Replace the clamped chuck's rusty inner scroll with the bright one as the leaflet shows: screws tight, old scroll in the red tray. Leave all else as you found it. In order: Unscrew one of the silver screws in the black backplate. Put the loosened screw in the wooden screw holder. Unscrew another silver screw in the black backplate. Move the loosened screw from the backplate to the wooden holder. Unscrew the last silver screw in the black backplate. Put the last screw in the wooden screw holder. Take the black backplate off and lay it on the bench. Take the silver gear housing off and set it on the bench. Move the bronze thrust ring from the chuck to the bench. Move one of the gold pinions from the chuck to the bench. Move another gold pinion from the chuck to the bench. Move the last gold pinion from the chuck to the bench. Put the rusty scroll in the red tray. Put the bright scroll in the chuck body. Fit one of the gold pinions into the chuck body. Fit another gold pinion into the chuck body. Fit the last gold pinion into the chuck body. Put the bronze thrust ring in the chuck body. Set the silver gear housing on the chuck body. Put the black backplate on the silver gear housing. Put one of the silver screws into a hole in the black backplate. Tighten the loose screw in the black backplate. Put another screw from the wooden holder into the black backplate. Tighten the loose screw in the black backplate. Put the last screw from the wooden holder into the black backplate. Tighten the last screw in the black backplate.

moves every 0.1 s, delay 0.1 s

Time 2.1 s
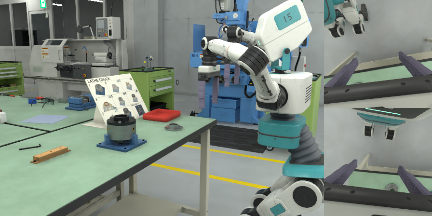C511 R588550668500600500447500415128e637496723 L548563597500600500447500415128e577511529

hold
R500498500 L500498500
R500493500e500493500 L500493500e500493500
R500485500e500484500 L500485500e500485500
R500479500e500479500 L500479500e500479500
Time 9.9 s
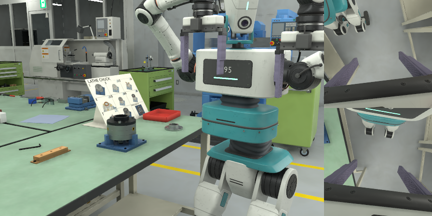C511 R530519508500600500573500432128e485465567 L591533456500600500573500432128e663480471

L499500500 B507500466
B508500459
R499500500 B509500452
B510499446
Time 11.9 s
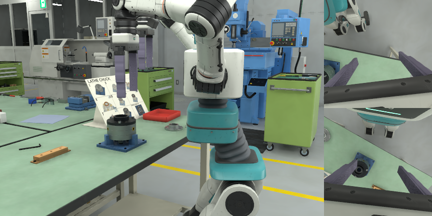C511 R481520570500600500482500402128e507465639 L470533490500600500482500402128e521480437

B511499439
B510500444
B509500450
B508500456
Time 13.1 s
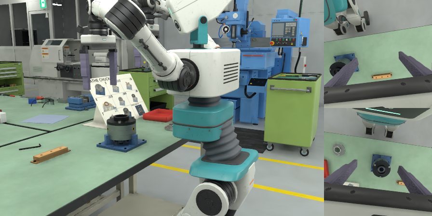C511 R481520597500600500450500413128e528465654 L444533525500600500450500413128e475480458

R500500500 L500501500
hold
hold
hold
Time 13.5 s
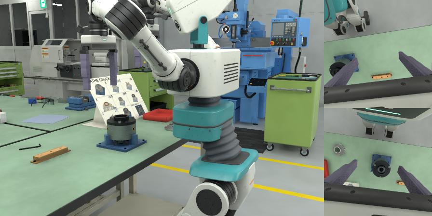C511 R481520596500600500450500413128e528465654 L444533525500600500450500413128e475480458

R503500507
R507500515
R512500524
R516500533
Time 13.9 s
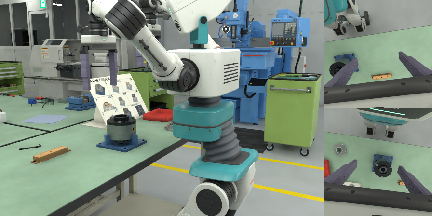C511 R483520601500600500450500413128e530466656 L444533525500600500450500413128e475480458

R520500543e529509532
R523500549e534511534
R525500552e536515533
R526500553e536519531
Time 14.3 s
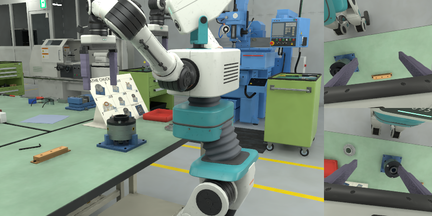C511 R492520620499600499450499413128e542470670 L444533525500600500450500413128e475481458

R525499553e536521527
R525499552e535522523
R524500549e536517517
R521500545e535511510
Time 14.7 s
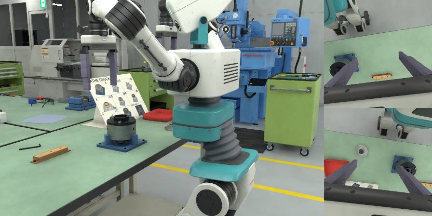C511 R503520643499600499450499413128e558480683 L444533525500600500450500413128e475481458

R517499536e528507505
R512499526e520504502
R506500514e510501500
hold
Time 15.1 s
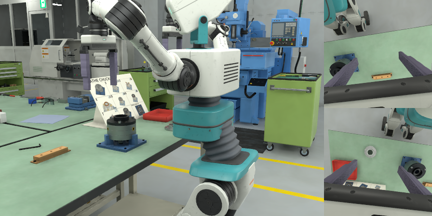C511 R510520657500600499450499413128e572484686 L445533525500600500450500413128e475480458

hold
hold
hold
hold
L500499500
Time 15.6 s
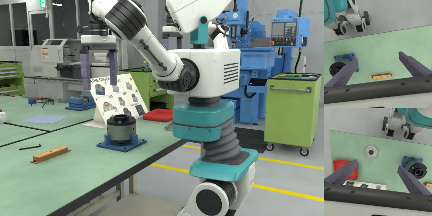C511 R510520657500600500450500413128e572484686 L444533525500600500450500413128e475480458

L500498499501500501500
L500498498502500501500
L500498498502500502500e505504495
L500496498503500502500e507503495
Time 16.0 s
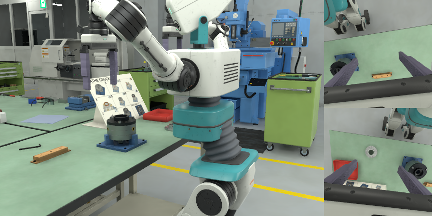C511 R510520657500600500450500413128e572484686 L444532524499600502450501413128e476482457

L501495498503500502500e507504493
L501495497503500503500e506506492
R500500500 L500495497504500503500e507508491
L500494497505500503500e507510491
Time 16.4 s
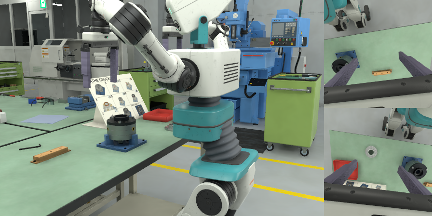C511 R510520657500600500450500413128e572484686 L445530523495600507450503413128e479484454

L501494498505501503500e507511491
L501494498505501504500e506512491
L501494498506502504500e507513490
L502493498506502505500e507514490
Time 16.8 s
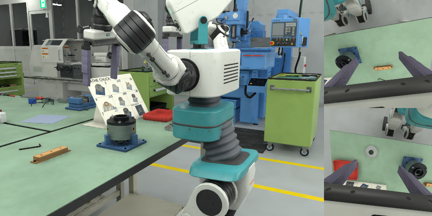C511 R510520657500600500450500413128e572484686 L445527522489598517448509415128e482490448

L502493499506502505500e505516491
L502493500506503505500e504517492
L503492501507504505500e505517492
L503492502507504506500e502518493
